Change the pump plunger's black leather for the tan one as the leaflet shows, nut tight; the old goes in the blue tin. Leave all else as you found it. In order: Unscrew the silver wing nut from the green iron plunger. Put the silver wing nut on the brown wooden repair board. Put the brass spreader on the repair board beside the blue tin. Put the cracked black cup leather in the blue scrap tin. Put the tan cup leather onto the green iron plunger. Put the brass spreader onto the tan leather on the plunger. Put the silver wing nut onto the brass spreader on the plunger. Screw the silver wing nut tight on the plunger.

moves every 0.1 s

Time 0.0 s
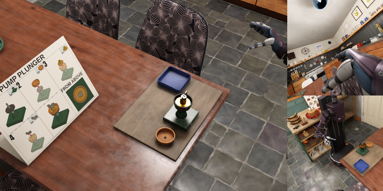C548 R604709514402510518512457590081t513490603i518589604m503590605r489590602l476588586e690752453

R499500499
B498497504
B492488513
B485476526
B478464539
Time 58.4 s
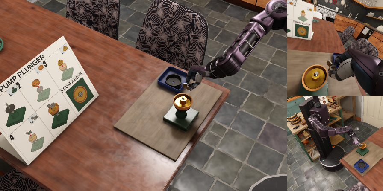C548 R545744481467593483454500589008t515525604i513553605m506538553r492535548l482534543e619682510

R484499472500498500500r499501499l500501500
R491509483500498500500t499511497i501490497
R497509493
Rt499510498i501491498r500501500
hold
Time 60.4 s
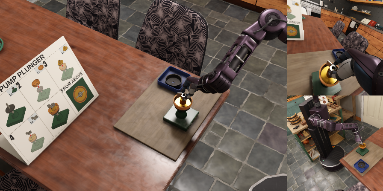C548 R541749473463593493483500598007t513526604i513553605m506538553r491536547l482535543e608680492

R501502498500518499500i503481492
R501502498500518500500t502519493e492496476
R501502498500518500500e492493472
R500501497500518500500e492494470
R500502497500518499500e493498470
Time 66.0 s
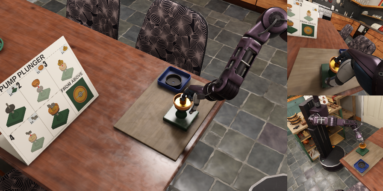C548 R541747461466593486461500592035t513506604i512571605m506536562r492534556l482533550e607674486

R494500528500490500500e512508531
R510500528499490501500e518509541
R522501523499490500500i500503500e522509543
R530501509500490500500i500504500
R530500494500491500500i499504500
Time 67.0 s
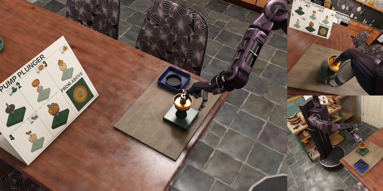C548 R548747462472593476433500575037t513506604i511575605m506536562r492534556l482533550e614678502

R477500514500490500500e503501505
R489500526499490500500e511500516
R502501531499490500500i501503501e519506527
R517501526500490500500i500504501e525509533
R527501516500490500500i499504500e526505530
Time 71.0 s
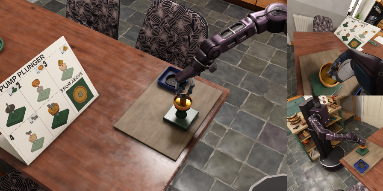C548 R540749473502593463400500496006t512526603i514552603m506536559r492533553l483533548e622688514

R502499499500518501500t502502500i500499500r500500498e499480498
R502500499500519500500t502503500i499499500m500500498r500500498l500500498e500488499
R502500499500520500500m500501498r500501498e501498501
R502500499500521500500t503503500l500501499
R502500499500521500500t502502500i499498500
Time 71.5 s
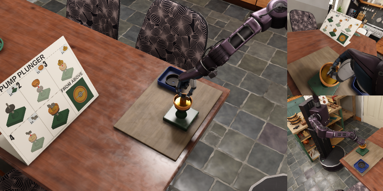C548 R540748473489593464404500529007t510526603i514554604m506537556r492534550l482533545e622683514

R501500499500521500500t502500500i499499500l500501500
R501500499500522500500t503500501i500500501m500500502r500501500
R501500498500521500500t503500501i499500500r500500501l500500501
R501500498500518500500t504497501i499502500m500499503r500500502l500500502
R501501498500514500500i499502500
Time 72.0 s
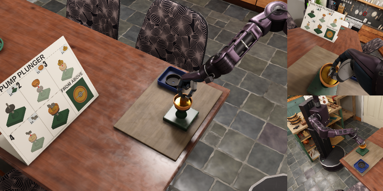C548 R540748473478593470419500559009t507524604i514555605m506537558r492534551l482534547e620686512

R501501499500512500500i499502500m500500502r500500502
R501501499500512500500m500500502l500499501
R501501498500512500500t506497501
R501501498500512500500i498503500r500500501l500499501e493498491
R501501498500512500500
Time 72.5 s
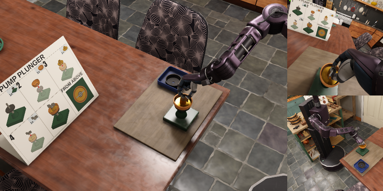C548 R540748473473593474431499572009t506524603i515556605m506536560r492534553l482533548e618686509

R501501498500512500500m500500501
R501501499500512500500e493499491
R501501499500512500500r500500501
R501501499500512499500
R501501499500513499500
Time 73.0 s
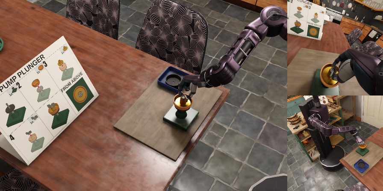C548 R540748473468593481447500585009t503524603i515556605m506536561r492534554l482533548e614685504

R501501499500513500500e492499488
R501501499500513500500e492496487
R502502499500512500500e491493485
R502502499500512500500e491492484
R502502499500513500500
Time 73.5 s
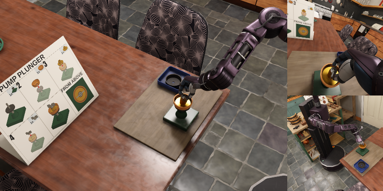C548 R539748473465593487464499593009t501525602i515556605m506536561r492534554l482533548e611683498

R502502499500513500500e493494485
R502502499500509500500
hold
hold
R501499499500500500500
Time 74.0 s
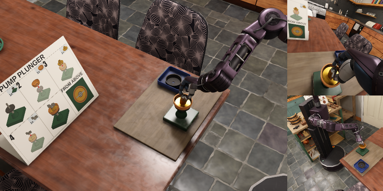C548 R539748472464593490472499596008t500525602i515556605m506536561r492534554l482533549e609681494

hold
hold
hold
R501499499500500500500
hold
hold
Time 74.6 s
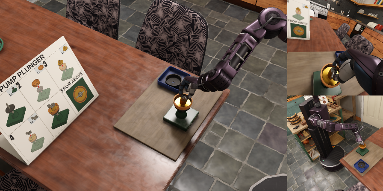C548 R539748472465593489469499595009t501525602i515556605m506536561r492534554l482533549e609681495

hold
Rt511496502i498502500l501500501
R502501499500500501500t511494503i499504501
R503502500500495501500t510487503i498511501m500500501
R503502501499489500500t509481503i498517501r500499501l500500501
R503499501500484500500t508479502i498518500
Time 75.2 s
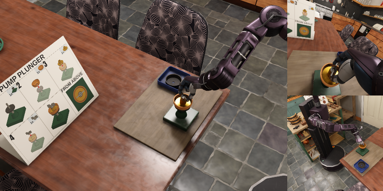C548 R540748472466593485458500591023t504515604i515564606m506536562r492534555l482532550e611680498

R503488501500482500500t511481501i498519499
R504476499500481501500t511486499i498511498
R513467494498480502500t504496499i499503499e521478523
R523464489497481503500t500501500i499498500e526477526
R530465487496482504500e529480526
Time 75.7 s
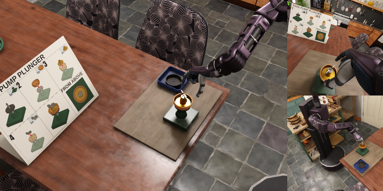C548 R545737471470592473433500574044t514501604i513578605m506536562r492533555l482532550e620673509

R530468487496482504500
R525475488496485503500t499501500
R519481490497489502500
R510489494
R504496497499498500500
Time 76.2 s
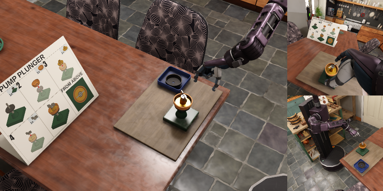C548 R556725466473588462418499557041t513503604i512576605m506536562r492533555l482532550e631668517

hold
hold
hold
hold
hold
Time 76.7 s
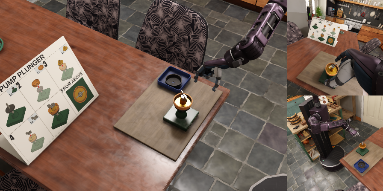C548 R556725465473588461418500557041t513503604i512576605m506536562r492533555l482532550e631668518

hold
R501500499
hold
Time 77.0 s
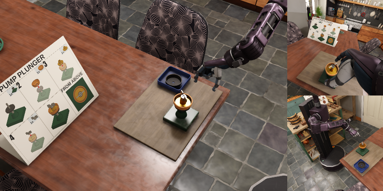C548 R556725465473588461418500557041t513503604i512576605m506536562r492533555l482532550e631668518

hold
R500500499
done
